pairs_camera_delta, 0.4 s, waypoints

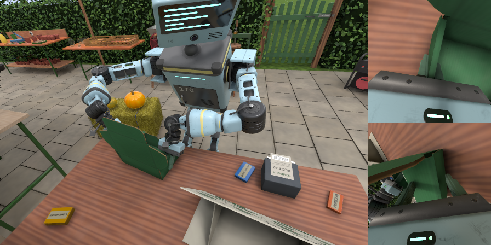R -286 100 842, 60 77 22, -64 29 71, 77. L -71 200 784, -14 96 26, -88 -24 42, 9. Base. Camera 657, -9 -78 -62

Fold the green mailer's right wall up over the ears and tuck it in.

R: position x=+23 y=+16 z=+1 rotation rx=-1.2 ry=-6.1 rz=+8.8 grip=-18 | L: position x=+1 y=+4 z=+2 rotation rx=-0.9 ry=-0.3 rz=+1.4 grip=-7 | base forward=-1 left=+0 turn_left=+0.0
